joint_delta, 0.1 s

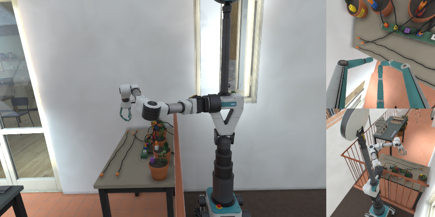R joints 100 45 69 113 78 77 32, -124 -750 259, -41 -13 -90, 90 -23 -38, 19, tips 0 -33 199, 6 4 200, -7 3 200. Torso joints 335. Base. Camera 1339 -369 746, -96 -6 -27, -4 100 -6

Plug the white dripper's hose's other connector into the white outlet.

R536577510507602459521499t500500500i499500500m500500500 B500500500
